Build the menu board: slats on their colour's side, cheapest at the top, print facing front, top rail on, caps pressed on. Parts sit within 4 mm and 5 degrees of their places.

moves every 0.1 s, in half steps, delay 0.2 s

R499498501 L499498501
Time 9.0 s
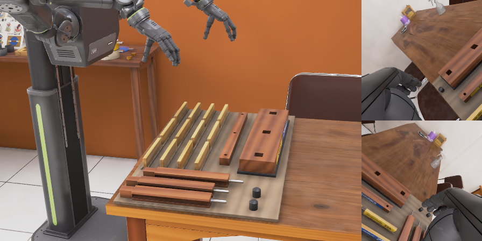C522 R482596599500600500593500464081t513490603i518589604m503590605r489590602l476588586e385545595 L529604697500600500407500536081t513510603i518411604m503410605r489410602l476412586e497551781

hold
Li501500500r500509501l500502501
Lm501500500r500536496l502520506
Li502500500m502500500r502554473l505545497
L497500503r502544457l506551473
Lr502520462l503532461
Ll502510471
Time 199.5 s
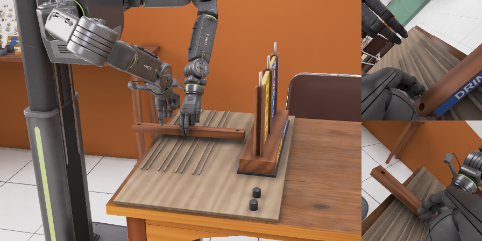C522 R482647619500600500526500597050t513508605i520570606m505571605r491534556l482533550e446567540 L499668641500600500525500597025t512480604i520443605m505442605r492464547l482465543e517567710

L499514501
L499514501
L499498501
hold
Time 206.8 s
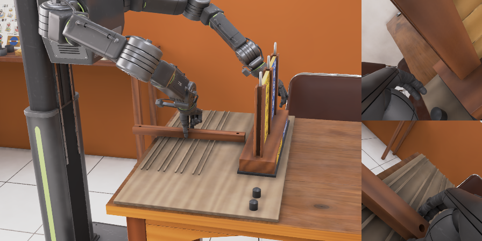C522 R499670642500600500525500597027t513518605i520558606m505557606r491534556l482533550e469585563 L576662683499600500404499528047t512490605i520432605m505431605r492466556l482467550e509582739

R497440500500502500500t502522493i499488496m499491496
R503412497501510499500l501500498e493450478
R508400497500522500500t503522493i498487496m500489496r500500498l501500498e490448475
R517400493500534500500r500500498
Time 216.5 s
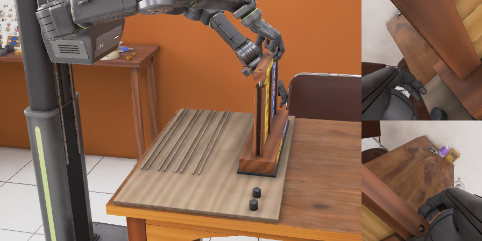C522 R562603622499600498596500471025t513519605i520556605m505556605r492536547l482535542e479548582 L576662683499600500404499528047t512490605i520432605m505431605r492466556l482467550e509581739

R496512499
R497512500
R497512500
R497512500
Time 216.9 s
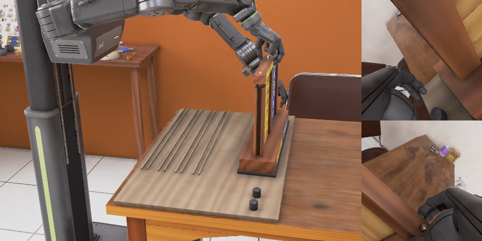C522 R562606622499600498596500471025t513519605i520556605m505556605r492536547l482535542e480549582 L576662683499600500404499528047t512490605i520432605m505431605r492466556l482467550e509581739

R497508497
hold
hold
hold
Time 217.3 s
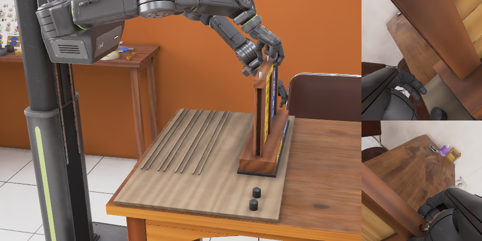C522 R562608622500600498596500471025t513519605i520556605m505556605r492536547l482535542e480550582 L576662683499600500404499528047t512490605i520432605m505431605r492466556l482467550e509581739

R496500499t501512497i499494498m500495498
R496494499t500501500i500500501m500499500
Rt500499500i500501500m500501500
Rt500498500i500501500m500501500
Rt500498500i500502500m500502500
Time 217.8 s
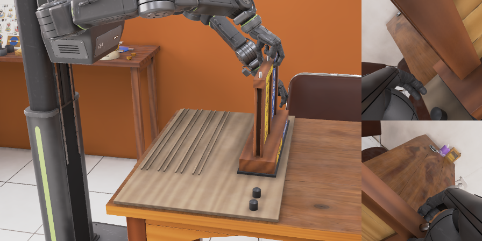C522 R562607622499600498596500471027t513518605i520557606m505557605r492536547l482535542e480550582 L576662683499600500404499528047t512490605i520432605m505431605r492466556l482467550e509582739

R497492500t500498500i500503500m500503500
R496466499t500494500i500508500m500508500r500498502l500499503
R492438500t500493500i500509500m500509500r500497503
R462426509t500495500r500499505l500498505e482454490
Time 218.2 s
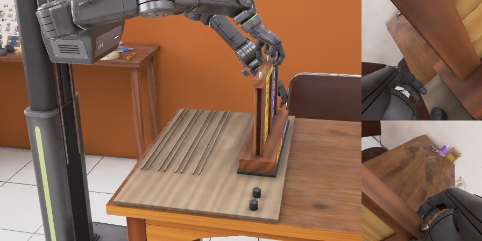C522 R561607622499600498596500471032t513515605i520560606m505560605r492536547l482535543e480550582 L576662683499600500404499528047t512490605i520432605m505431605r492466556l482467550e509581739

R426432520r500500504l500499502e472446475
R390452528r500500502l500500501e461432468
R370474523r500500502l501500501e453430463
R368504495t500501500r500500503l501500503e449446449
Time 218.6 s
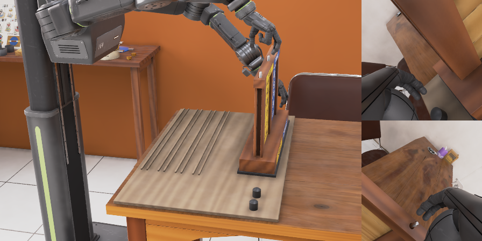C522 R556597624500600498596500471046t513509605i520568606m505568605r492534552l481533547e478544580 L576662683499600500404499528047t512490605i520432605m505431605r492466556l482467550e509581739

R379532459e448476429
R403556422e447504412
R428572398503500503500e446526407
R446580383e445548403
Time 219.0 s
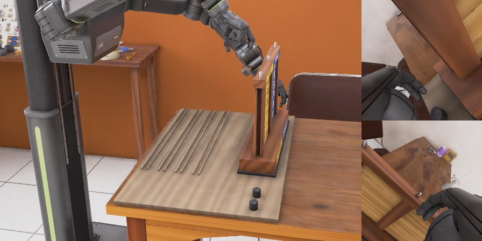C522 R536597623501600498596499471046t513510605i520568606m505568605r492534555l482533550e470535573 L576662683499600500404499528047t512490605i520432605m505431605r492466556l482467550e509581739

R458584379e445558408
R466584376
R473584374
R480586375
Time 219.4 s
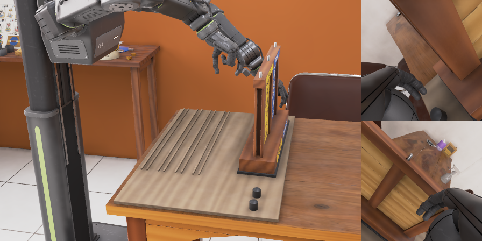C522 R529609605500600499596500471046t513510605i520568606m505568605r492534555l482533550e461540557 L576662683499600500404499528047t512490605i520432605m505431605r492466556l482467550e509582739

R486588375
R494588374500500500500
R500586374
R507586375e460560467
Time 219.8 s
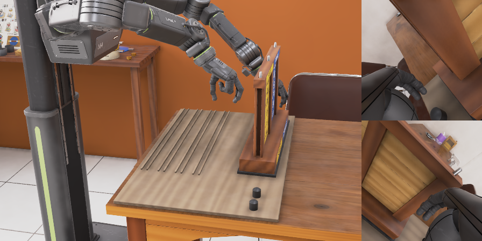C522 R526623586500600500596500472045t513510605i520568606m505568605r492534555l482533550e452550546 L576662683499600500404499528047t512490605i520432605m505431605r492466556l482467550e509581739

R513586375e469566475
R517586376e484560485
R523584375
R531584378
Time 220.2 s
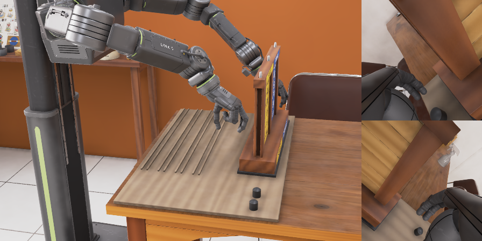C522 R527637566499600500596501472045t513510605i520568606m505568605r492534555l482533550e445559540 L576662683499600500404499528047t512490605i520432605m505431605r492466556l482467550e509581739

R536582379e522562511
R539582382501500499500e532562521
R539580384e547562531
R534568399500502497500e549558535
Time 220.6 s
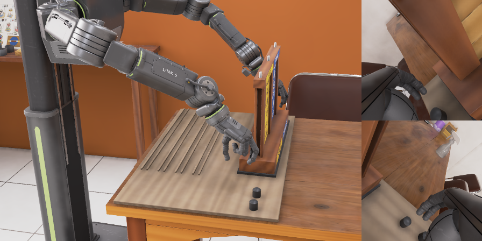C522 R532651546499600500596501472045t513510605i520568606m505568605r492534555l482533550e445568540 L576662683500600500404499528047t512490605i520432605m505431605r492466556l482467550e509582739

R531552420498502496500
R520530451
hold
R504504493
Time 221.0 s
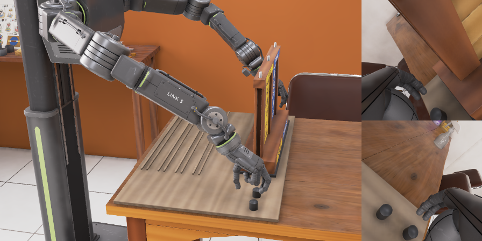C522 R537662531499600501596502472045t513510605i520568606m505568605r492534555l482533550e451577544 L576662683499600500404499528047t512490605i520432605m505431605r492466556l482467550e509581739

hold
hold
hold
R500516503t500502500i500497500m500497500
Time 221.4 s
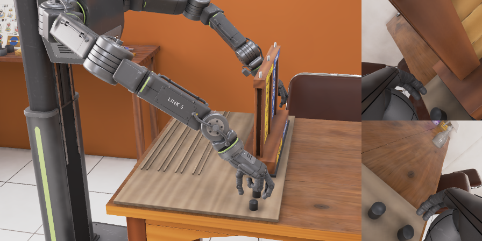C522 R538663529500600501596500471045t513510605i520568606m505568605r492534555l482533550e453580545 L576662683499600500404499528047t512490605i520432605m505431605r492466556l482467550e509581739

R502530504t500505500i500495500m500495500
R502538504i500494500m500495500
R502534504t500505500i500493500m500495500
R499524504497498500500t500505500i500493500m500495500
R499512504t500505500i500492500m500495500
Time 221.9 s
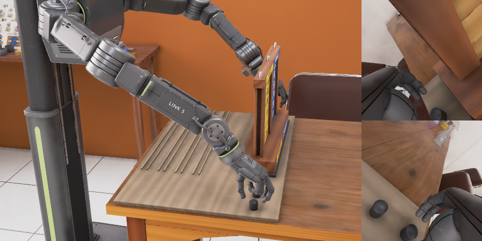C522 R539667529500600501596501471038t513514605i520564606m505564605r492534555l482533550e454583547 L576662683499600500404499528047t512490605i520432605m505431605r492466556l482467550e509581739

Rt500505500i500492500m500495500
R499498501500500500500t500505500i500492500m500495500
R499498501t500506500i500492500m500495500
Rt500506500i500492499m500495500
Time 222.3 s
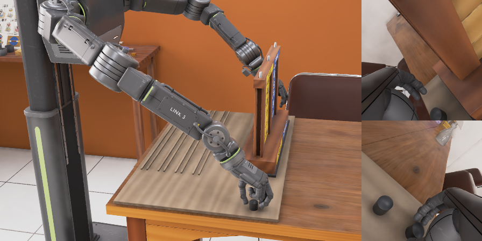C522 R539670529499600500596500472024t513519605i520554606m505558605r492534555l482533550e455586549 L576662683499600500404499528047t512490605i520432605m505431605r492466556l482467550e509581739

Rt500501500i500497499m500495500
R497492503t500500499m500494500
R497468503t501508498i499495498m500499499
R496438504t501516496i498492498m500498498r500500499l500500499
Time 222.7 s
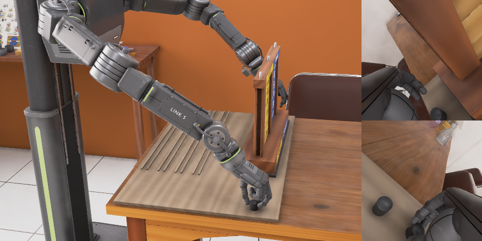C522 R540670529499600500596501472016t512522606i521549606m505552606r492534555l482533550e455586549 L576662683499600500404499528047t512490605i520432605m505431605r492466556l482467550e509581739

R495406517t501519495i498491497m500497497r500500497l500500498e483428471
R492388533t502516496i498491497m500495497
R490380556i498490497m499493497l501500498e464422468
R487380574t503517495m499492497r500500498l501500498
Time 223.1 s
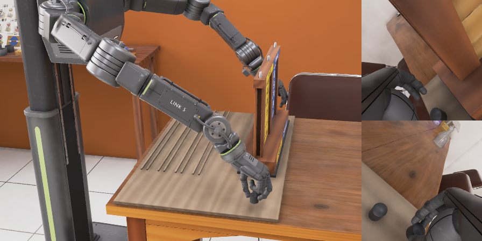C522 R540663529500600500596500472014t511524605i521548606m505553605r492534554l482533549e454580546 L576662683499600500404499528047t512490605i520432605m505431605r492466556l482467550e509581739

R488380586t504519494i497489496r500500498
R487380593m500492497r500500498l500500498
R487382596500500500500r500500498l500500498
R487384598r499500498
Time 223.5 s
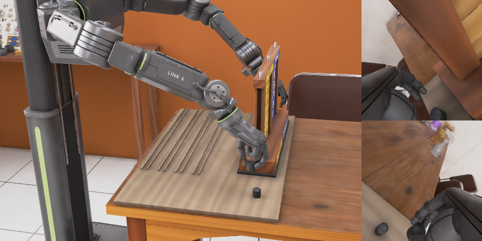C522 R539644539500600500596500472013t512524605i521547606m505552605r492534551l483533546e448568541 L576662683499600500404499528047t512490605i520432605m505431605r492466556l482467550e509582739

R487386598e495444503
R487386601501500499500r500501498l500501499e505444510
R486388603
R486390606
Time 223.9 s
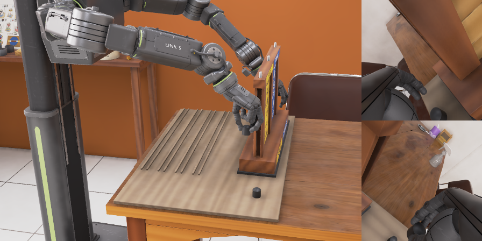C522 R537626554500600500596500472013t512524605i521547606m505552605r492534549l482533545e445560540 L576662683499600500404499528047t512490605i520432605m505431605r492466556l482467550e509582739

R486392606500500500500
R489394605i496489495r499501499l500501499
R497400602e533444538
R512412591
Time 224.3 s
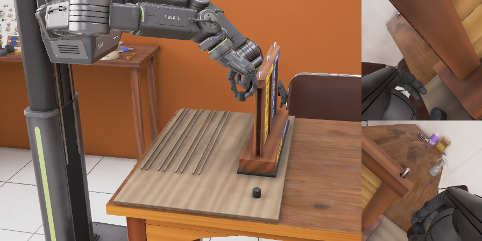C522 R535609570501600500596499471013t512524605i521547606m505552605r492535548l482534544e446551542 L576662683499600500404499528047t512490605i520432605m505431605r492466556l482467550e509581739

R539438561
R561466528
R571488502
R567500488
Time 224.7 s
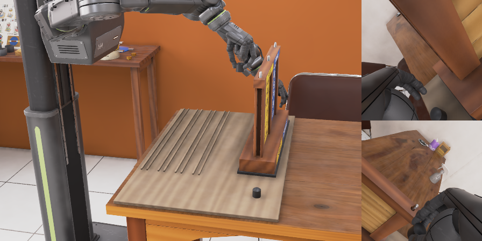C522 R537595584501600500596499471013t512524605i520548606m505552605r491536547l482535543e451543548 L576662683499600500404499528047t512490605i520432605m505431605r492466556l482467550e509582739

R546502487500498497500
hold
hold
R499498499499500499500
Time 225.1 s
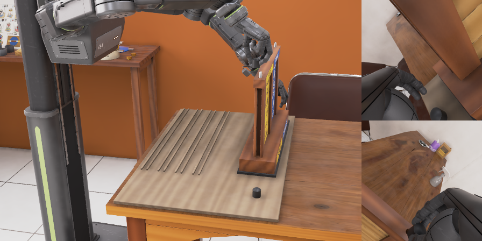C522 R548594584500600500596500472013t512524605i520548606m505552605r491536547l482535543e458544553 L576662683499600500404499528047t512490605i520432605m505431605r492466556l482467550e509582739

R499500499
hold
R499500499501500499500 L497502500t500497500i500503500m500502500
R499504499507500495500 L497516500t500495500i500505500m500505500
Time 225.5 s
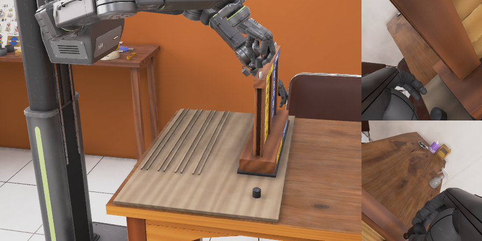C522 R549594584501600499596499472013t512524605i520548606m505552605r491536547l482535543e459545553 L576662683499600500404499528047t512490605i520432605m505431605r492466556l482467550e509582739

R499506499512502495500 L496532502i500505500
R500510497512502495500 L494540500t500495500i500505500m500505500
R501512493 L494538500t500496500i500505500m500504500
R504512493e503504500 L497526500t500496500i500505500m500504500
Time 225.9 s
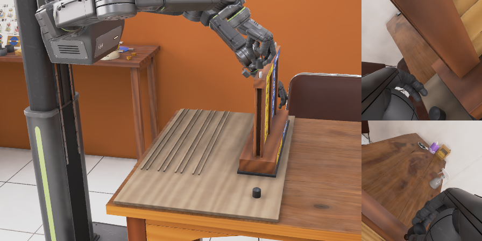C522 R549595584503600502596498472013t512524605i520548606m505552605r491536547l482535543e458546553 L576664683499600500404499528039t512487605i520436605m505435605r492466556l482467550e509583738

R502514491 L497514500t500496500i500505500m500504500
R501514496 Lt500495500i500506500m500504500
R499514499 Lt500495500i500506500m500504500
R497512500 Lt500495500i500506500m500504500
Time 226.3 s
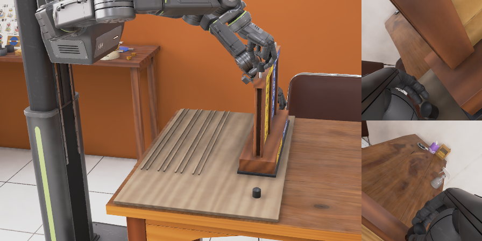C522 R550597582504600506596498471013t512524605i520548606m505552605r491536547l482535543e458547552 L576669683499600500404499528029t512482605i520442605m505440605r492466556l482467550e509586737

L500498500t500495500i500506500m500504500
Lt500497500i500506500m500504501
L500494500t500500499i500501499m500504500
L501472499m500505500
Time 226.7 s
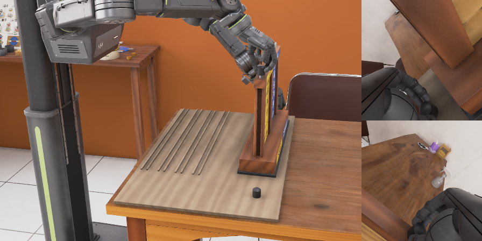C522 R550599582504600506596498471013t512524605i520548606m505552605r491536547l482535543e458547552 L576670683499600500404499528018t512477605i520448606m505445605r492466556l482467550e509586736

R497498500 L504446498t501493499i499505499m500501499
L510428495t501486497i499508498m500503498r500500498l500500499
L514428494t501483496i498509498m500504497l501500498
L512448495t501485496r500500497
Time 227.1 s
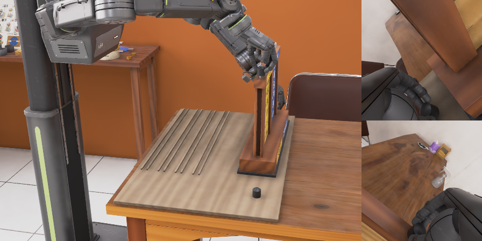C522 R550599582504600506596498471013t512524605i520548606m505552605r491536547l482535543e458548552 L577666683500600500404499528017t512479605i520449605m505448606r492466556l482467550e509584737

L508470497t502486496m500506498l501500498
Lr500500498l500500498
Lr500500498l500500498
hold
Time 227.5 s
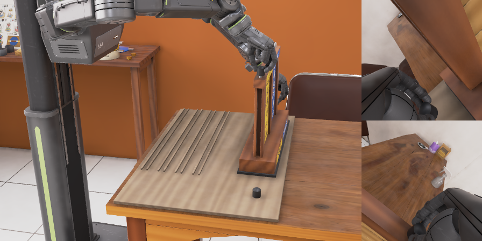C522 R550599582504600506596498471013t512524605i520548606m505552605r491536547l482535543e458548552 L579658682499600500404499528015t511476605i520450606m505447605r492466553l483467548e510580738

Li499509497r500500498l500500498
Rt502514496i499491497m500494498
R497500500t501505499i500497499m500498499 Lr500500498l500499498
R497502500t500499500i500501500m500501500
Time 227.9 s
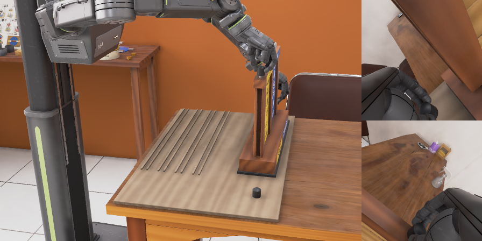C522 R550599582504600506596498471013t512524605i520548606m505552605r491536547l482535543e458547552 L579657682499600500404499528015t512476605i520450606m506447605r492466551l482467545e510580738

R497504500t500499500m500501500
R497506500t500498500i499502500m500502500 Lt503487497r500499499l500499499
Rt500498500i499502500m500502500
Rt501495500i500507500m500506500r500500501l500499501
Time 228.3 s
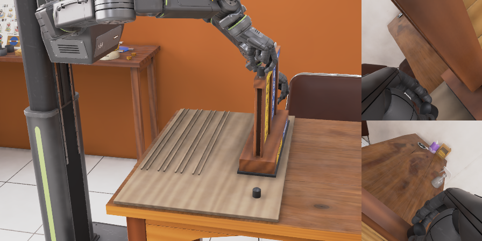C522 R550599582504600506596498471017t512522605i520549606m505553605r491536547l482535543e458548552 L579657682499600500404499528015t512476605i521450606m506447605r492466549l482466544e510580738

R497492500t501493500i500512499m500508500r500498503l500500502
R494480500499500499500t501496500i500510499m500506500r500499505l500498504 Lt502486496i497509497m499505498r499499499
R485472502495500493500t500499500r500499503l500499502
R473470506489500488500r500500502l501499504
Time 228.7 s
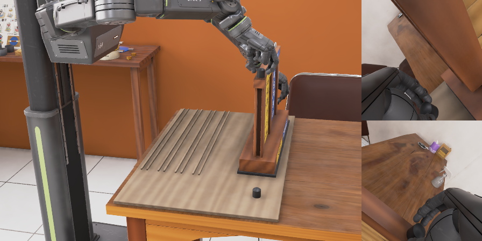C522 R550600582504600506596498471027t512517605i520556606m505559605r491535548l482535544e458548551 L579657682499600500404499528015t513477605i521450606m506448605r492466548l482465543e510580738

R464480508485500481500r500500502
R458492508482500478500t500501500l501499503
R468502506r500500502l500500501
R480510504492498491500r500500502l500500501 L497498500t502485496i498511496r500499499
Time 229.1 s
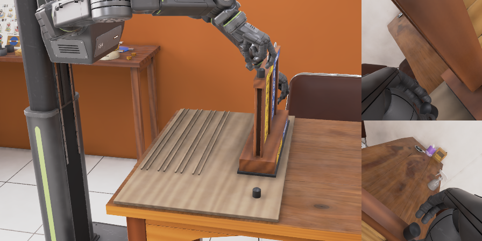C522 R548596583509600501595492471033t512516605i520562605m505562605r491534552l482533548e456546550 L579657682499600500404499528015t513476605i520450606m505448605r491465547l482465543e510580738

R492518503l500500501
R496526502e504508501
R496530502r500500501e507508504 Lm500506498e502496494
R494534500 Lt502484496
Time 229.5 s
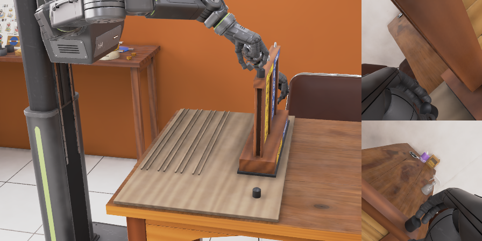C522 R544597583516599495595483472032t512517605i520562605m505562605r491534555l482533550e453546548 L579657682499600500404499528015t512476605i520450606m505448605r491464547l482465543e510580738

Ri500499500 Lt502484495i498511496
R500532497i500498500 Lt502483495
Ri500497501m501498502
Ri500496501m501497502
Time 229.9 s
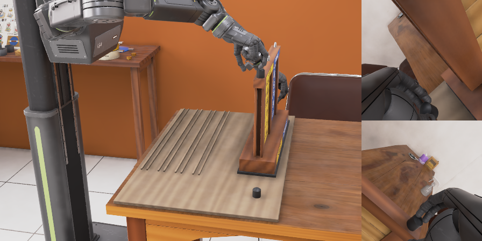C522 R544598584519598495594480473034t512517605i520564605m505564604r491534555l482533550e453547548 L579657682500600500404500528015t512476605i520450606m505448605r491464547l482465543e510579738

Li498512495
Ri500495500 Lm500507497
R500526497t500497500i500499500m500500502 L501496499t502482494
R499508499502500504500t500495500i500501500m500503502 L501470499
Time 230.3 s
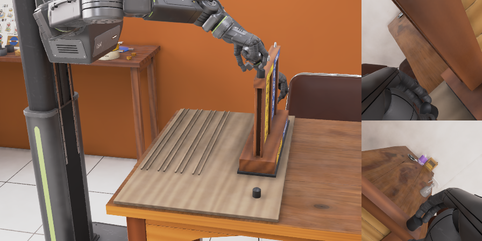C522 R544598584520598494594479473034t512517605i520564606m505563605r491534555l482533550e453547548 L579657682500600500404500528015t512476605i521451606m505448606r491464547l482465543e510579737

R492484500500500500500i500502500m500504502 L499438499
R473468506i500502500m501504502 L481408497t504485496i497510497m500505498
R447456514i500502500m501504502 L459390495t504487497i497509497e486444543
R411460522m500501500 L432382493499498499500t504485496e478442552
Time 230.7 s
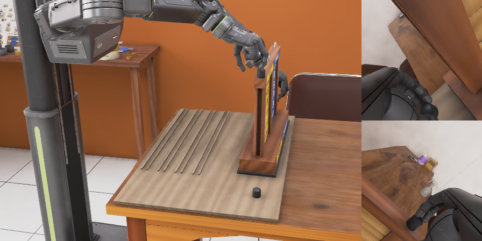C522 R544598584520598494594479473038t512513605i520564606m505564605r491534555l482533550e453547547 L579654682500600500404499528014t511476605i521451605m505448605r491464547l482465543e510578739

R388480523m499500499 L413380489t503483495i497511496m500506498e473444551
R408526501502500504500 L407380484t503481494i497512495m500506497e474446544
R446568471502500510500e466530472 L410378478500500500500
R485600444503500511500e482544478 L419376471
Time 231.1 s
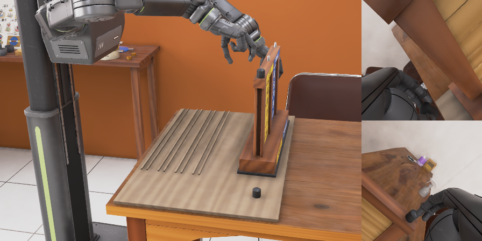C522 R533592586521598494594478473042t512512605i520566606m506567606r491534556l482533550e446544544 L571636681500600500404500528015t512477605i521451606m505448605r491464547l482465543e507569747

R512614430503500511500e495546485 L430372464
R523618426502500510500 L446370455500500500500
R527618425502500510500 L466368448
R528618423502500510500 L498378439
